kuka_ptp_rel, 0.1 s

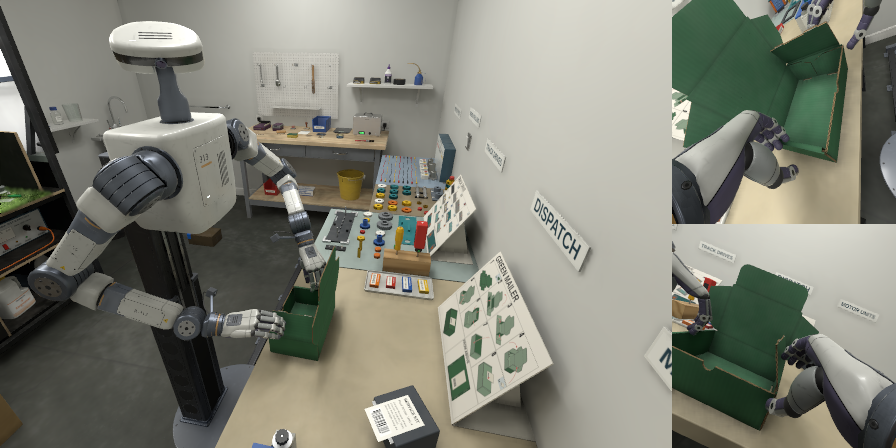R joints -49 5 -8 113 -25 16 36, 296 -124 96, 60 34 -73, 77 0 64, 65, tips 15 7 125, 21 88 125, 4 86 125, -13 87 122, -27 89 109. L joints 18 53 -66 120 25 -40 18, 351 118 82, 2 -2 -100, -62 78 -3, 34, tips 15 -21 125, 21 -74 125, 4 -67 123, -12 -73 121, -28 -75 109. Torso joints 883. Base. Camera 592 -765 812, -15 87 -47, 98 17 1

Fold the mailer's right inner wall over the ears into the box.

R: PTP_REL {A1 -0.12, A2 -0.53, A3 0.09, A4 -0.02, A5 -0.17, A6 0.07, A7 -0.47}
L: GRIP(38.3)
